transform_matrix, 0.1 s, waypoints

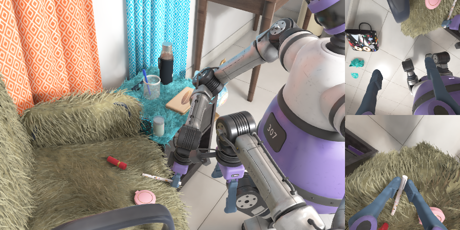R 439 -83 84, 15 -6 -99, 37 93 0, 10. L 376 177 329, 0 0 -100, 0 -100 0, 100. Camera 649 748 1054, -17 -77 -62, -98 19 4
right matrix: -0.916 0.373 0.148 0.439 0.368 0.928 -0.058 -0.083 -0.159 0.001 -0.987 0.084; gripper: 0.010
left matrix: 1.000 0.001 0.000 0.376 0.001 -1.000 0.000 0.177 0.000 0.000 -1.000 0.329; gripper: 0.100

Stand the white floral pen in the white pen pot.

right matrix: -0.915 0.376 0.146 0.439 0.371 0.927 -0.061 -0.083 -0.158 -0.001 -0.987 0.121; gripper: 0.000
